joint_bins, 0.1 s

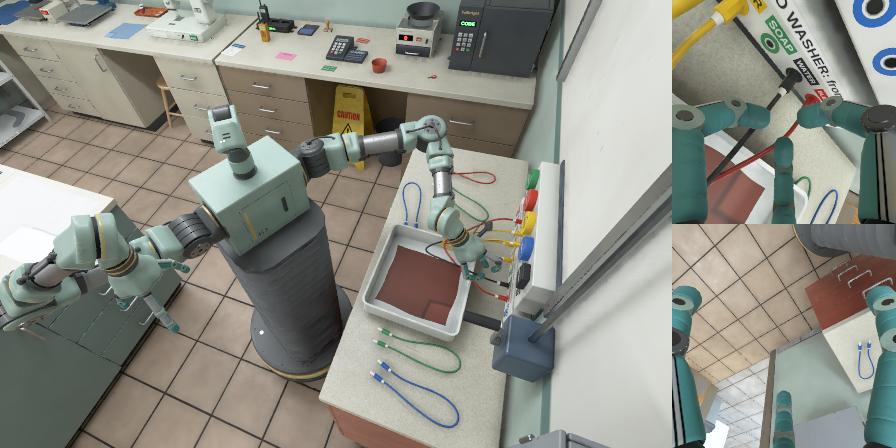R joints 165 69 -109 123 -108 160 117, 218 -345 441, 0 0 -100, 57 82 0, 142, tips 0 -82 147, 71 41 147, -71 41 147. L joints 103 60 -119 107 61 -70 -75, 609 415 149, 66 25 -71, 67 22 71, 27, tips 0 21 133, 18 -11 132, -19 -11 133. Torso joints 433. Base. Camera 768 -232 1132, -50 35 -79, 65 76 -8

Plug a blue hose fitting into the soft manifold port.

128 128 128 128 128 128 128 255 128 128 128 128 128 128 128 128 128 131 131 128 142 131 117 138 46 128 128 128 128 128 128 128 128 128 128 128 128 128
